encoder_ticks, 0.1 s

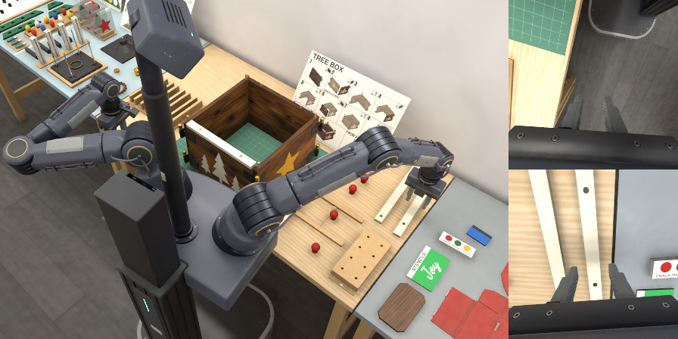R joints 30 57 -8 55 -11 58 -26, 538 -523 74, 0 0 -100, -5 -100 0, 46. L joints 130 78 118 136 -81 103 -78, 152 425 164, 0 0 -100, -100 -8 0, 30. Torso joints 585. Base. Camera -523 -569 1313, 54 35 -77, 56 -83 1
2386,2691,1952,2673,1920,2707,1757,46,3522,2930,3389,3590,1124,3218,1163,30,585,0,0,2048

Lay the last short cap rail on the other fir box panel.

2389,2699,1952,2671,1920,2700,1756,46,3522,2930,3389,3590,1124,3218,1163,30,585,0,0,2048
